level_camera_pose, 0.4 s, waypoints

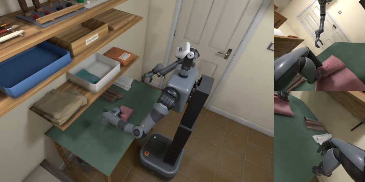R 195 1265 1418, -5 100 1, -100 -5 2, 48, tips 17 14 124, 27 79 125, 6 79 124, -15 79 121. L -70 1296 984, 28 84 47, -42 55 -72, 3, tips 16 -29 123, 23 -47 124, 6 -49 126, -13 -48 121. Base. Camera 1365, 5 71 70, 100 -7 0
R549816605495600501400495502048t500500500i500500500m500500500r500500500 L482824496528584547458555428003t500500500i500500500m500500500r500500500 B500500500

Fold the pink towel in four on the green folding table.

L480830492528584547458555428000t504468487i499518491m500512493
